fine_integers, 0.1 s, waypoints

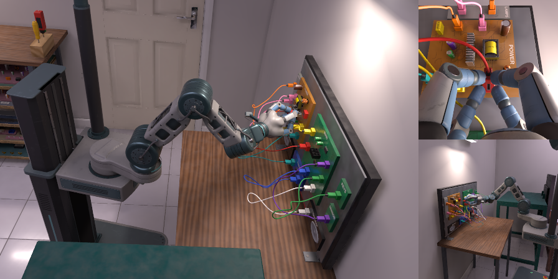R 698 252 324, 61 80 1, 56 -43 70, 18, tips 0 -17 155, 16 0 155, 0 20 158, -20 0 158. Base. Camera 528 -918 1068, -9 78 -62, 98 18 9
69824,25196,32408,-14162,-16150,-21563,1807,0,-1691,15526,1644,0,15488,0,2016,15763,-1986,0,15753,0,0,0

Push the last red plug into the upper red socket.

72293,25041,32608,-14263,-16138,-21536,296,0,528,14266,-1953,0,12689,0,1956,15765,-2015,0,15766,3,1,-3
